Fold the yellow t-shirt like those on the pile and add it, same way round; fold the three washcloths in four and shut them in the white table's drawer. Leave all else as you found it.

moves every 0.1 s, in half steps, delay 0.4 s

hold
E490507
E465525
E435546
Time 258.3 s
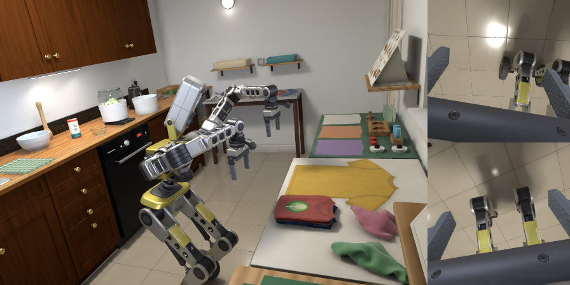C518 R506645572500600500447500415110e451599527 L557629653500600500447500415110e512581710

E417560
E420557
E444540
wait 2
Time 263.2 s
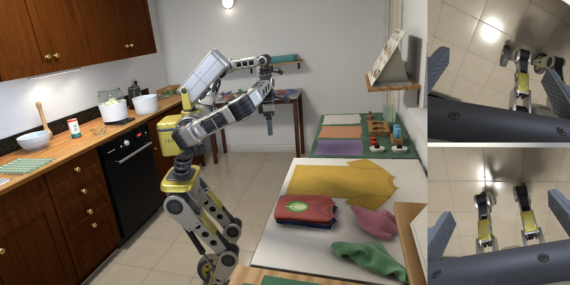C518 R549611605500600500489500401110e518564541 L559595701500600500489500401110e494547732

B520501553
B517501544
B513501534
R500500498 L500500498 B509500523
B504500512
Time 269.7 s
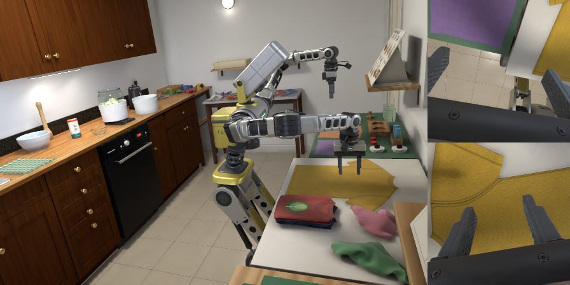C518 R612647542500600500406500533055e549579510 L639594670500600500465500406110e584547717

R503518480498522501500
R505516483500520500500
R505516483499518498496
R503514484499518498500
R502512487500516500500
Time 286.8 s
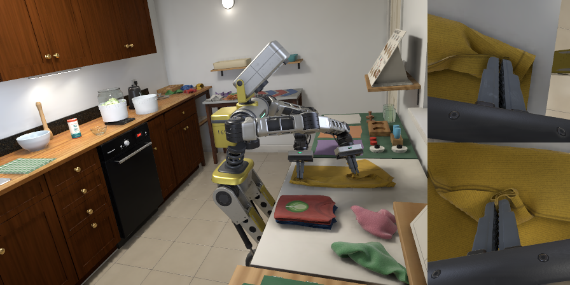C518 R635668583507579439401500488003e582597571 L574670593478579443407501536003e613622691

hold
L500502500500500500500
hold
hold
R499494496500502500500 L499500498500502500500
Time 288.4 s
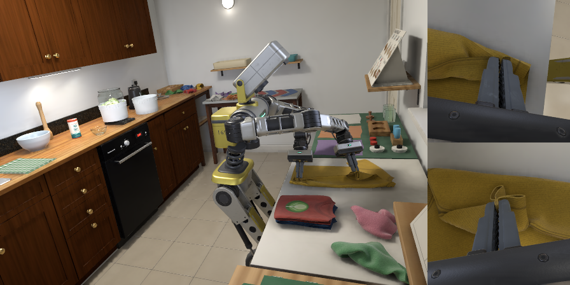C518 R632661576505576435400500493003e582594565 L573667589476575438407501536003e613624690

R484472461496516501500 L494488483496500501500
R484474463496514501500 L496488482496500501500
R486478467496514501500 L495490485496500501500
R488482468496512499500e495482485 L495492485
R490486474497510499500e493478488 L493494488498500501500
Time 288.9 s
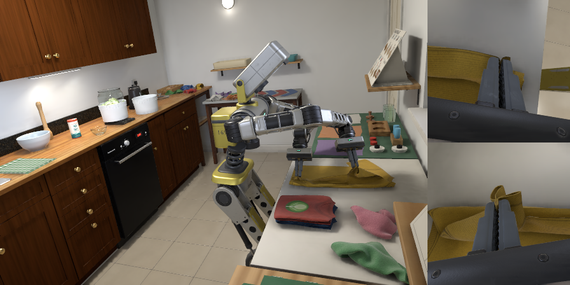C518 R628652567497574432400500504003e580587558 L571664585475573437407500537003e614624686

R490488478498510501500e493478492 L496496489498500501500
R491492480498508501500 L497496491
R494494483498506501500 L497496492498500501500
R497496491
hold
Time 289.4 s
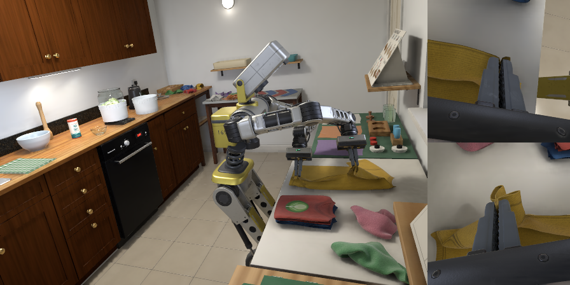C518 R624646558489571431401500517003e579582552 L569661581474571435407500537003e614624682

L500500500
hold
hold
hold
hold
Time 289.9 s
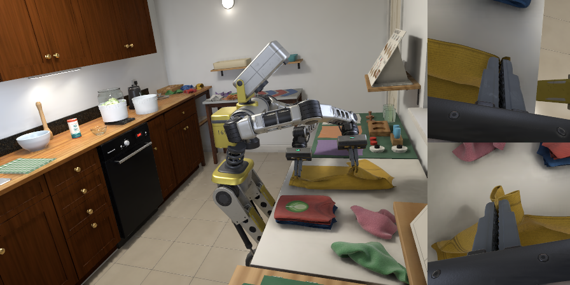C518 R623645555486571431402500520003e578581551 L569660580474571434407500537003e614625681

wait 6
R497496491500506500500 L495496491
R494490483500510500500 L489492483
R492488479500512500500 L486492480
R494490483500512500500 L487492481
R497494491 L493494488
R499498496
hold
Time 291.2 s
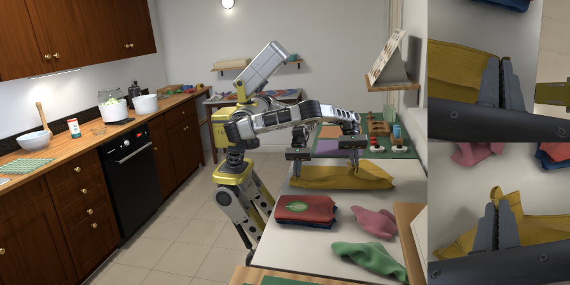C518 R622644553483571431403500524003e578580550 L567659577474571434407500537003e614625678

L498500501
hold
hold
hold
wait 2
R501502504 L501502502
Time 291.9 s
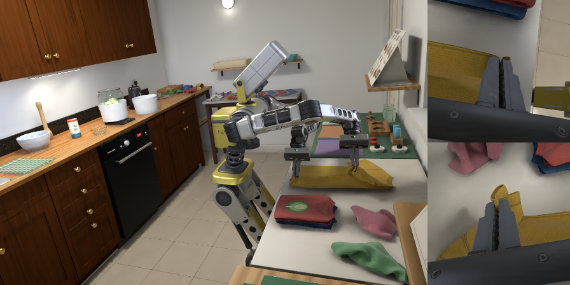C518 R621642551480571432404500528003e577580548 L566658575474571434407500537003e614626675

R503506509498498501500 L501502504499502503500
R504508511496494501500 L501502504
R505510513496494501500 L501502504498500501500
R505512515498494501500 L502504506496500501500
R506512517497492499500 L503504508496500501500
R509514520496492499500 L503504508496500501500
R509518524494490502500 L503506508496500501500
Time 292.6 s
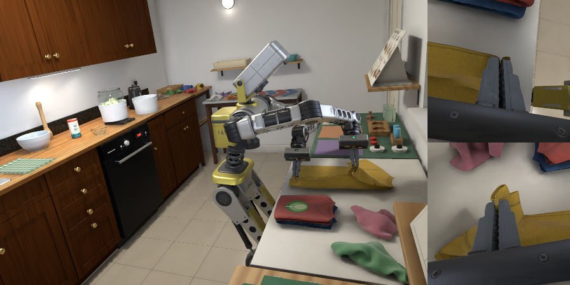C518 R622644553481569430403500526003e578581550 L566659576473570434407499537003e614626676

R510522526494490502500 L503506509494500502500
R511524526494488500500 L503506509494500502500
R512526527494486500500 L503506509494500502500
R513528529494486500500 L503508509494500502500
R512526527496486499500 L504508511494500502500
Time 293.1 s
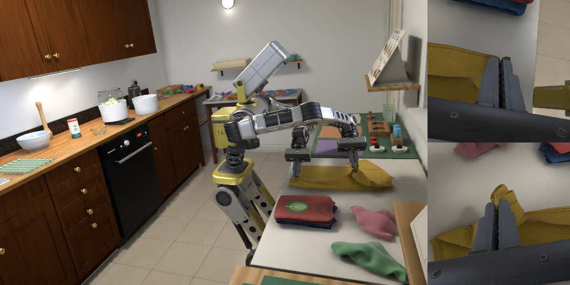C518 R624648558486567427402500518003e580584556 L567660578472567431407500537003e613627680

R512528527496484499500 L503508509494500502500
R513526525494486500500 L503508509494500502500
R511528524494486500500 L503508509494500502500
R512524521496488499500 L503508508496500501500
R511522517497488499500e500530511 L502506506496500501500
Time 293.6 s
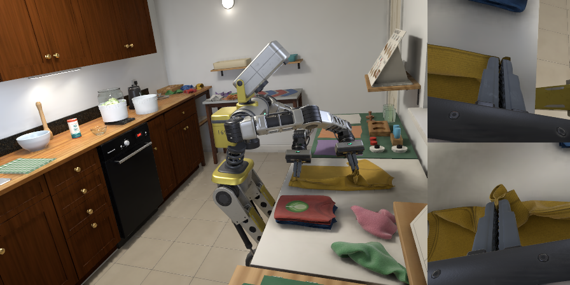C518 R628655566496562422400500505003e581589564 L568662580471563428407500537003e611628686

R508518516497490499500 L502506506
R507516512497492499500 L502506506499500503500
R507514512497492499500 L501504504496500501500
R506514511498494501500e500522511 L501504504
R503508508498496501500
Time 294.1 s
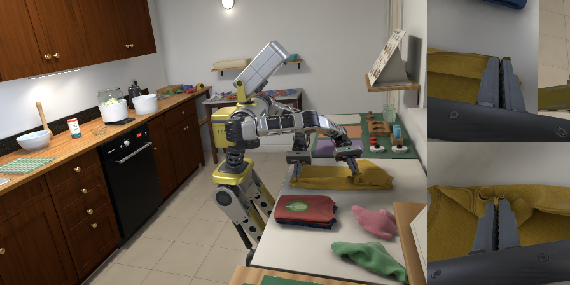C518 R631662572505559419400500494003e582596571 L569664582470559425407500537003e610629691

R501502502
hold
hold
hold
R504500505503500501500 L501500504
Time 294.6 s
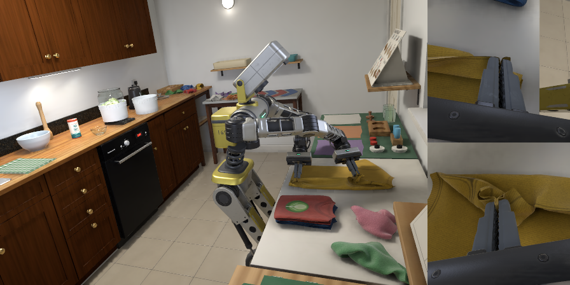C518 R632665574509557419401500489003e581601574 L569665583470557424407500537003e609630693

R507502512505500502500 L502500506
R506502517507500502500 L503502508
R505502515507500502500 L503502509
R507502514509500501500 L502502510
R507504514509498501500 L502502510
R505502515507498502500 L503502509
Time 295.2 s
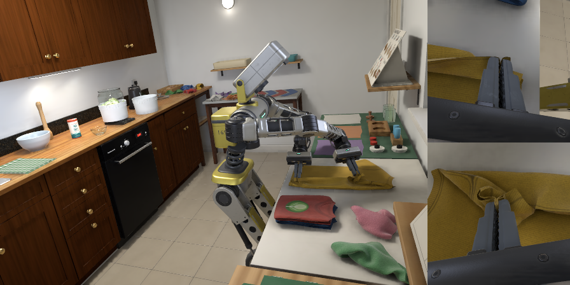C518 R633665576508559420401500489003e581601575 L569665584470557424407500537003e609629694

R505502515507500502510 L504502511500500500510
R505502513508500499506 L502502512500500500506
R507504512506500500508 L502502512500500500517
R507502512506500500500e499516503 L502502512
R505502515507500502508e498522501 L503502514502500499525
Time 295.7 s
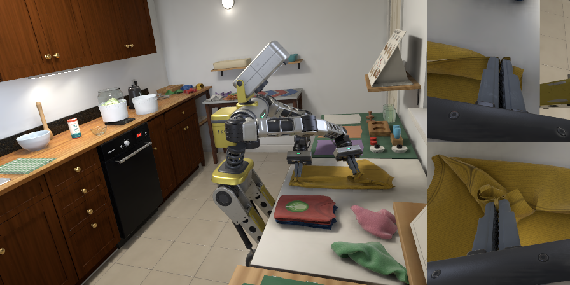C518 R635666580508565424401499489003e581602577 L570665587470557424407500537003e609628697

R504498516511500502500 L504500518508500497500
R503492525516500503507 L506494521513500495524
R501484527520500501500 L508488523517500494500
R499480526520500501505 L511486524517502494504
R496476518520500503500 L511484526519500493500
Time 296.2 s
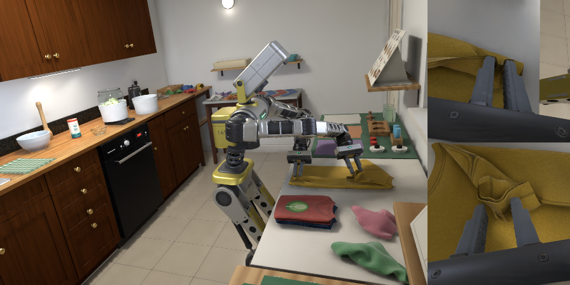C518 R636666583507570429401499489028e581604578 L571666590470559425407500536026e608627700

R492474514522500503500 L510480526521500492500
R490468508527500503500 L511476524523500492500e520458486
R489464504527500505500 L511472524526500490500
R488458502527500503500 L509468524526500490500
R487454505527502503500 L509466524524500491500
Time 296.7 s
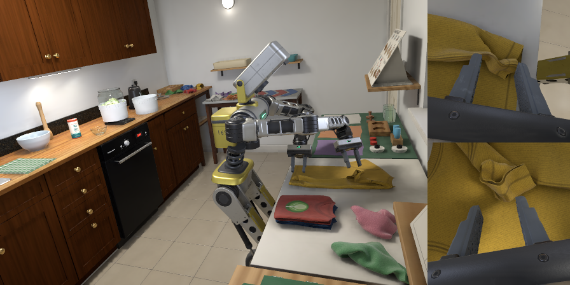C518 R636661590506582443401499489040e581600574 L574662597474572435407500537040e611620701

R487452505527502503500 L511462524524500491500
R489452504523500504500 L511464524523502492500
R492470503514500503500 L505478515515502495500
R496490501 L502492506
R500500500500500500500
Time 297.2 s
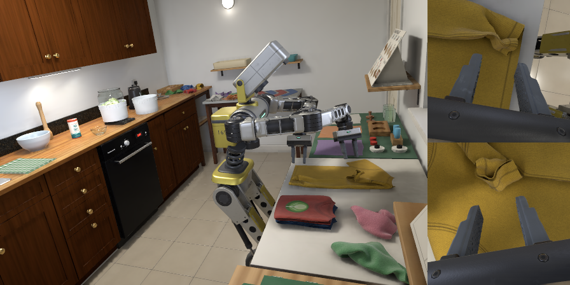C518 R633650591504594466401500489040e581593559 L577654604482586453407500536040e616609696

hold
R501502496500500500496 L501502496500500500495
R498510477504506501500 L508504480502500499500
R497516456508514499497 L513508465506500498492
R498520448510518498500 L515510458509500497500
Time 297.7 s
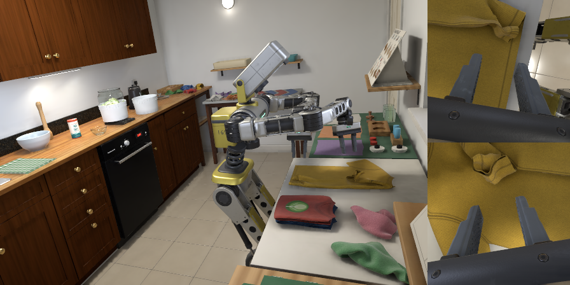C518 R631645592502597474401500489040e580590554 L578650607484591461407500537040e618603693

R499520449512516498496 L513510461509498497495
R498520454513516500500 L514512463509498497500
R497520456511516500497 L515514465509500497494
R498524458511516500500 L512514468507500495500
R497524463510518498496 L511516471507500495495
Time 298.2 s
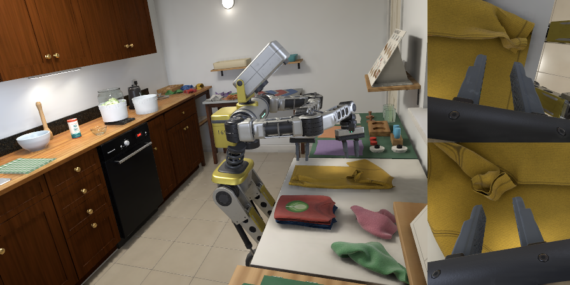C518 R631648583501598480400501499029e578592546 L580651599486593466407500537025e620603684

R497524469510518498500 L509518473509500497500
R499524473512518498496 L508518476509500497495
R498526477513518500500 L505520479509500497500
R498528484511516500500 L505522483509500495500
R498530488506514500500 L503526486506500498500
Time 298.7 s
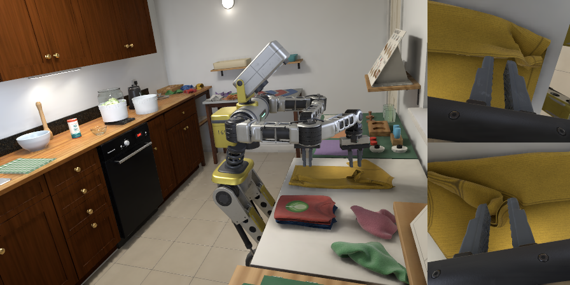C518 R630654572500599489401501513022e573596534 L583655591489596472407500537014e621603671

R497534492504510499500 L502530489504500499500
R498538494502506499500 L500536489
R498540494500506500497 L500538489502500499492e495514485
R499538496500508500500 L501538491502500499500e495512487
R499532498500508500503 L501532496502500499500
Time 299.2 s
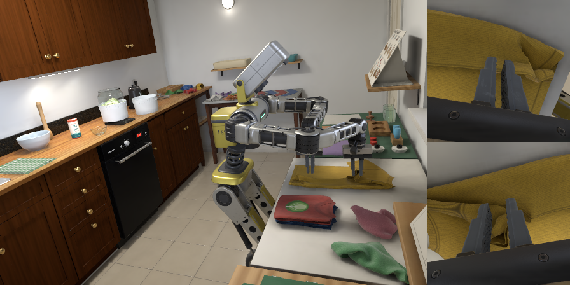C518 R629662567500600499405500530018e569602528 L585662585492598481407499537008e620604662

R501520502 L497522499502500499500
R503508508499502498504 L494512502
R506504517 L488506507
R510502526500500500505 L481504511
R513500536 L476502515
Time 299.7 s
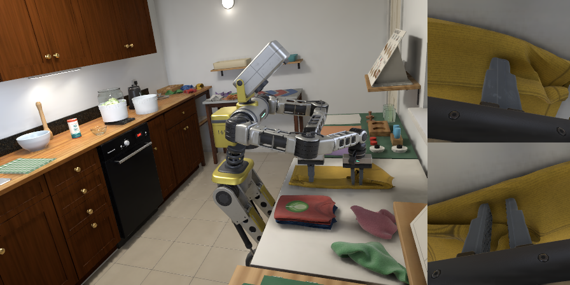C518 R629672566500600500407500536018e568607528 L585671583493598483407499537000e618608658

R514500539500500500506 L474502516
R514502539 L471502515
R515502535500500500506 L471502515
R514500533 L472502517500500500500
R513500536500500500507 L474500516
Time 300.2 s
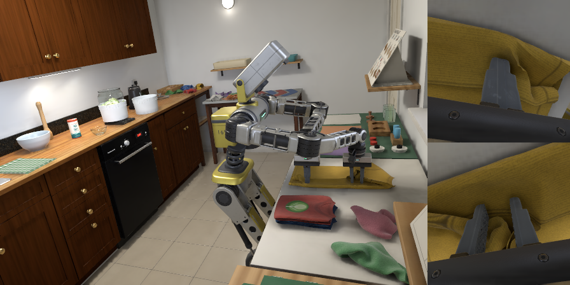C518 R631672571500600500407500536027e571607533 L581673585493598483407500537000e618609658

R515502535 L474500516
R514502533500500500505 L474502516
R514500533 L476502515
R514500533499500498503 L476500515
R514500533 L476500515
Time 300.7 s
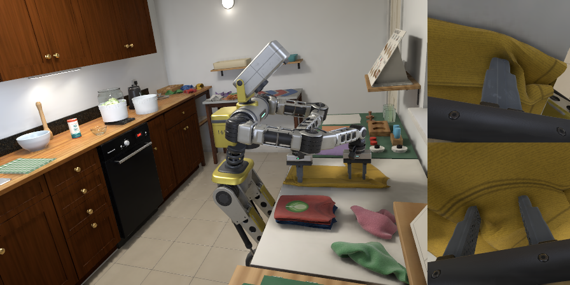C518 R636673582500600500407500536046e575608542 L573673590493598483407500537000e618611658

R514500533500500500503 L475500513e499498492
R514500533 L475500513
R514500531 L477500513
R511498526 L483500511
R509498520 L489500510500500500510
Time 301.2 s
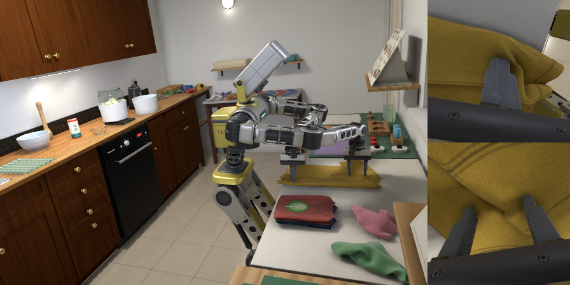C518 R640673591500600500407500536057e578608553 L566673594493598483407500537000e617612658

R504496511497494499500 L497496510496500501507
R501490508496488499500 L504490511494500502500
R499480504496486501500 L509480514492500503500
R499472504496486501497 L512472517491500503508
R497462503496486501500 L515462518491500503500
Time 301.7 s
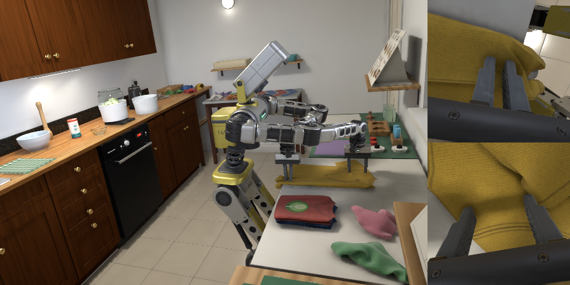C518 R643673598500600500407500536057e580608563 L562673598493598483407500536010e617612657

R493456505496486501496 L520456520491500503504
R492450503494488502500 L525450521492500503500
R493446505494488502500 L527444522492500503503
R492440507496486501500 L530440523491500503500
R491442503496486501500 L532442523493500505500
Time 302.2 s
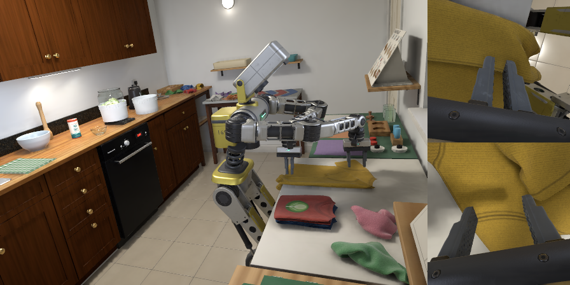C518 R642665599499600496403500523051e581604565 L565665602490596475407500537016e619609667

R494464502 L522464513497500503500
L508488504498500501500
R500500500500500500500
hold
hold
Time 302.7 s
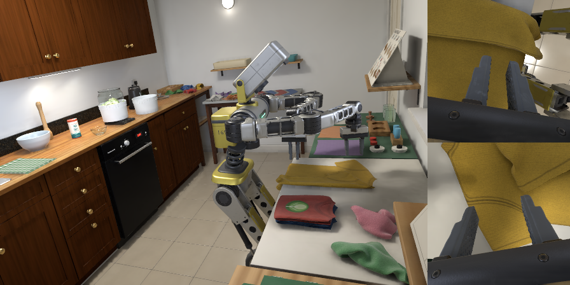C518 R640651600499600492401500512051e581596564 L572651607488594468407500536019e620600684

R499500496 L509500507504496499500
R495500493500502500500 L516500515506492500503
R495500491 L521500518506490500500
R495502491502502499500 L524498519508490499500
R495502491502504499500 L524498519508488499500
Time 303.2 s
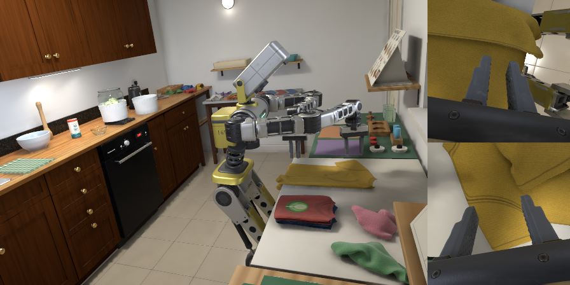C518 R640650601499600491401500511051e581595564 L573650608487594468407500536019e620600686

R494500489 L525498521508488499500
R494500489502502499500 L528498524510486498500
R492500490503504501500 L530498523512484498503
R491502488503504501500 L532498524512484498500e496484518
R491502488502504499503 L536498527513482500500e494482519
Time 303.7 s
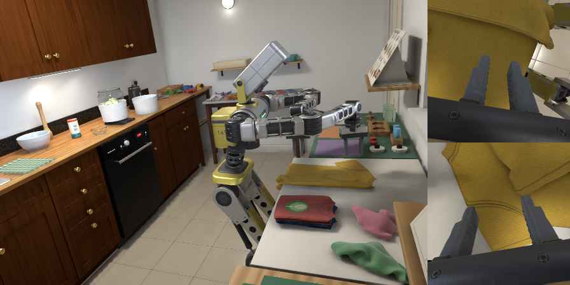C518 R638650598499600492401500514051e581595560 L579650613491596473404498526022e619598691

R491502486502504499500 L541498530515480499500
R491502486502504499500 L543496529515480499503
R491502486503506501500 L543496531516478498500
R489504487504506501500 L545496530516476498500
R486504486504506499500 L549494529516476498500
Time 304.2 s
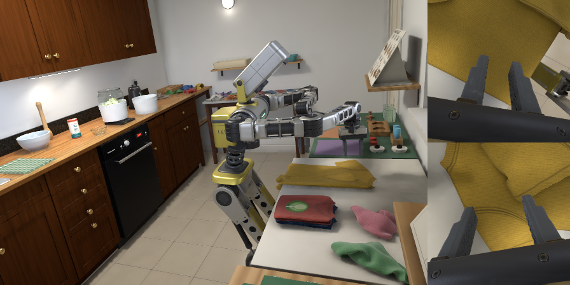C518 R636650595500600494401501517054e580596554 L588649620496598483401497511025e618594696

R487504488502506499504 L550494526516474498500
R490504489502506499500 L550494526510470498500
R490504489504506501500 L552494526504468499500
R488504490504506501500 L554494525501466497500
R488504490502506499500 L554492525499466498500
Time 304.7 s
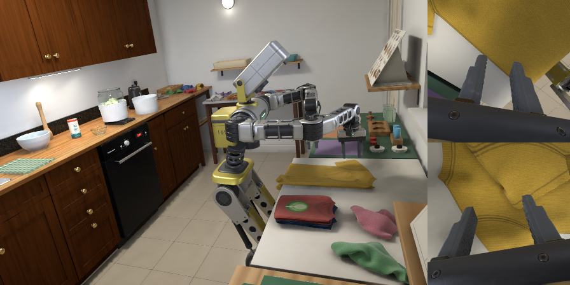C518 R633651591500600497402501522054e578597547 L601648628499600497401499489028e616592700

R489506493502506499500 L553492523500466500500
R490508495502506499500 L552492521500466500500
R490508495500508500500 L552492519500466500500
R489510493501508502500e494516489 L549492518500468500500
R488512496501506502500e495516491 L547492517501470497500e496490506
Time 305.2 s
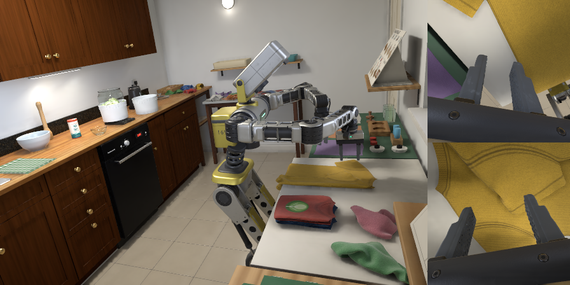C518 R630652589500600499404501528058e576598541 L616646635500600500409500459028e613591706

R490512497500506500500 L545492513501470497500
R490512497500506500500 L543492512500472500500
R490514497500506500500 L538494512500474500500
R491514499500506500500 L535494508500476500500
R492512501500504500500 L534494507500478500500
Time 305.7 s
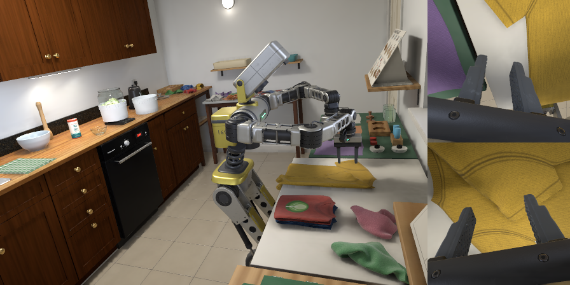C518 R627655587500600500406500534058e574601538 L629644639500600501426501433028e612590709

R493512498500504500500 L532494505500480500500
R495512498500504500500 L527496505499482498500
R494510500500504500500 L525494504499482498500
R494510502 L522494503500484500500
R496510501500502500500 L522496501500486500500
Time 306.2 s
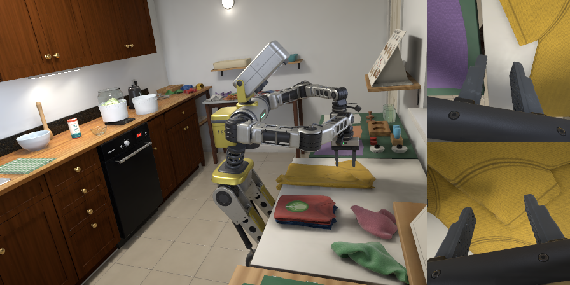C518 R625659587500600500408500539058e573602536 L639642642499600500444500417028e612590709

R496508499500504500500 L520496501502486499500
R496508499 L518496502502488499500
R496508501500502500500 L515496501500490500500
L511498500
hold
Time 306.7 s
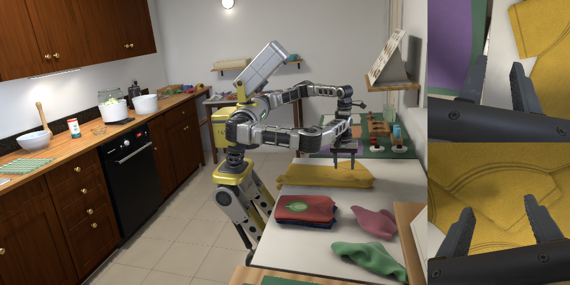C518 R623661587500600500409500541058e573604536 L646641643500600500457500410028e613589707

hold
hold
R501500491 L495510491500494500500
R504500482 L491520482500488500500
R507502474 L489528476500484500500
R511502471 L489534474499480498500
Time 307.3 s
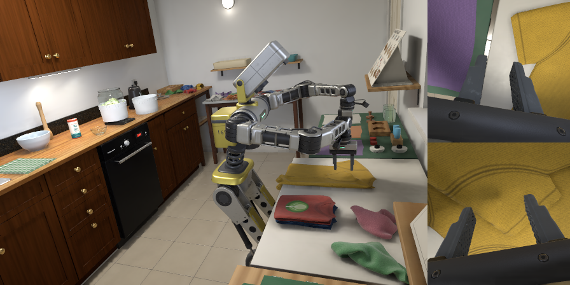C518 R623663587500600500410500543058e572605535 L649640643500600501462500407028e614589705

R510506469 L485544471499476498500e507510485
R511508466 L485552469500472500500e510514479
R510512469 L486558469500470500500e510520479
R507514474 L488562473498468501500e508522480
R506516481 L489562481498470501500e504526488
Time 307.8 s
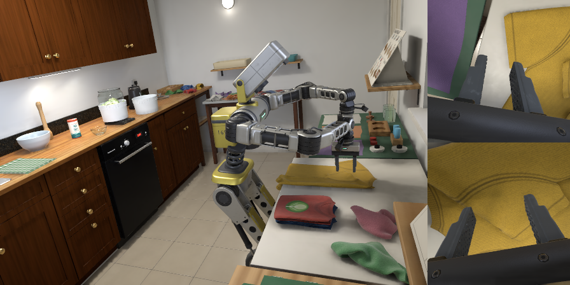C518 R624663583500600500410500543058e571605533 L647644639500600500472500404028e615591703

R504518488 L491558488499474498500
R502522493 L495552491499486498500
R501522496 L497544492500496500500
R499520498 L499536498
R500518500 L500528500
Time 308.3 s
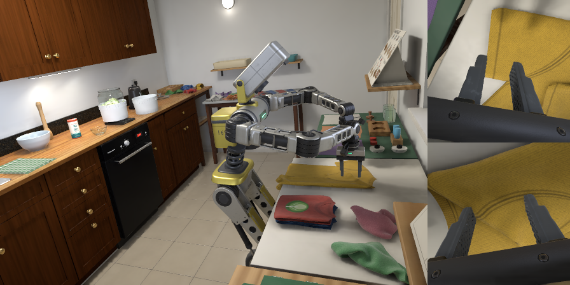C518 R626666575500600500410500543058e569606530 L643660631500600500499500400028e617597698

R500512500 L498516501
hold
hold
L500500500
hold
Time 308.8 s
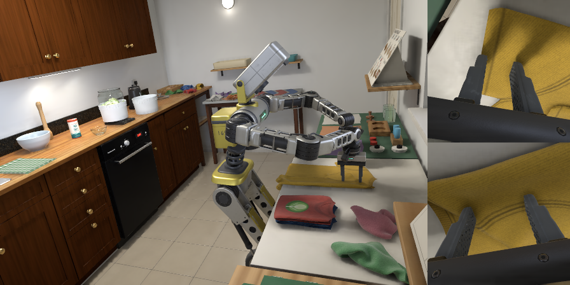C518 R626672574500600500410500543058e569609530 L642673630500600500508500400028e617602695

R500500500 L500502500
R500502500 L500504500
R500504500 L500504500
R500504500 L500504500
R500504500 L500506500
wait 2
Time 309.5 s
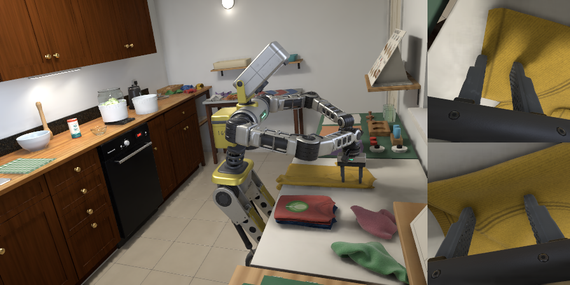C518 R626672574500600500410500543058e569609530 L642674630500600500508500400028e617602695

hold
R502502499 L502504499
R508504497 L504504499500498500500
R512506498 L508504497
R516506496498498501500 L511502496500498500500
R517506494 L513502495500498500500
R521506492500496500500 L515504495500496500500
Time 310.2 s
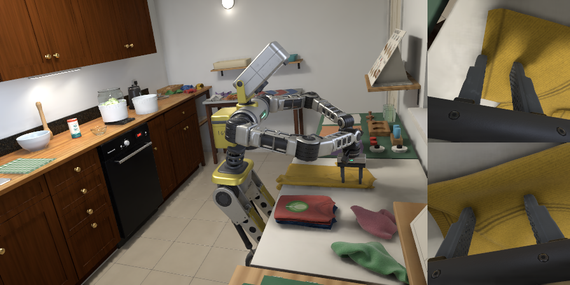C518 R626673574500600500410500543058e569610531 L642674629500600500508500400028e617603695

R524506491 L517504494
R526506490500496500500 L519504493498496501500
R528504490500496500500 L521504492498496501500
R530504489500496500500 L521504492500496500500
R528504490500496500500 L521504492500496500500
